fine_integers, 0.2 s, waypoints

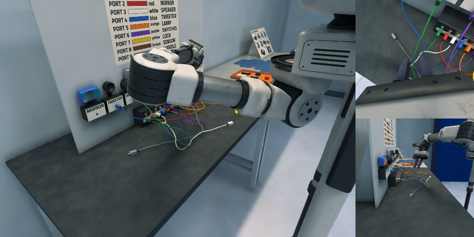R 674 -1 162, 35 31 -89, 66 -75 0, 27. Base. Camera 159 556 497, 56 -68 -47, -78 -62 -4
67384,-101,16236,-27103,-10229,-6691,2683,0,0,0

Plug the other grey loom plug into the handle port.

67953,6524,15478,-25504,-12820,-6266,2683,10,-2,1
